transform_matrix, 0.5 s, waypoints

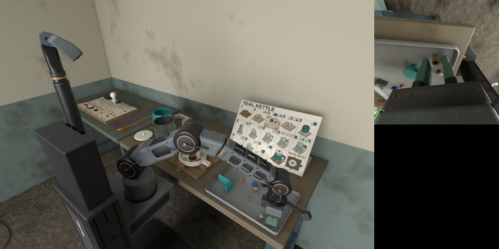R 253 -546 31, 1 0 -100, -98 -18 -1, 26. Base. Camera -334 -654 736, 67 57 -47, 63 -78 -6
matrix: 0.180 -0.984 0.013 0.253 -0.984 -0.180 0.004 -0.546 -0.001 -0.013 -1.000 0.031; gripper: 0.026
base: 0.000 0.000 0.000

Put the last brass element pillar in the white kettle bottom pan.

matrix: 0.180 -0.984 0.013 0.253 -0.984 -0.179 0.002 -0.546 0.000 -0.013 -1.000 0.025; gripper: 0.000
